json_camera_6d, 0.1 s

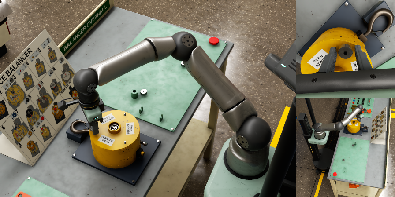R -190 97 1488, 1 68 74, -42 -67 62, 36. Camera 2236, -1 -67 -74
{"arm": {"position": [-0.190, 0.097, 1.488], "rotation": [-0.909, 0.314, -0.274, -0.416, -0.667, 0.617], "gripper": 0.036}}

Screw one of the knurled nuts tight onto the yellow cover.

{"arm": {"position": [-0.190, 0.098, 1.489], "rotation": [-0.607, 0.592, -0.530, -0.795, -0.446, 0.412], "gripper": 0.036}}
